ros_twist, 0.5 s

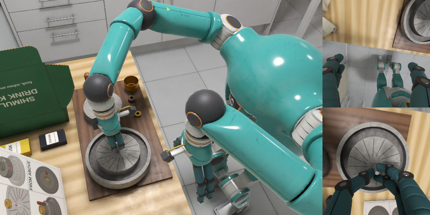R 579 -35 115, -7 9 -99, -3 100 9, 0, tips 0 -10 145, 12 7 147, -12 1 145. L 448 181 236, 0 0 -100, 0 -100 0, 126, tips 0 75 145, 12 -74 147, -12 -74 147. Base. Camera 667 445 877, -28 -57 -77, -91 40 4

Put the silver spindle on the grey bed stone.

right_twist: {linear: {x: 0.000, y: 0.001, z: -0.035}, angular: {x: 0.00, y: 0.00, z: 0.00}}
right_gripper: {position: 0.000}
right_thumb: {thumb_x: 0.000, thumb_y: 0.000, thumb_z: 0.000}
right_index: {index_x: 0.000, index_y: 0.000, index_z: 0.000}
right_middle: {middle_x: 0.000, middle_y: 0.000, middle_z: 0.000}
left_twist: {linear: {x: 0.000, y: 0.000, z: 0.000}, angular: {x: 0.00, y: 0.00, z: 0.00}}
left_gripper: {position: 0.126}
left_thumb: {thumb_x: 0.000, thumb_y: 0.000, thumb_z: 0.000}
left_index: {index_x: 0.000, index_y: 0.000, index_z: 0.000}
left_middle: {middle_x: 0.000, middle_y: 0.000, middle_z: 0.000}
cmd_vel: {linear: {x: 0.000, y: 0.000}, angular: {z: 0.000}}
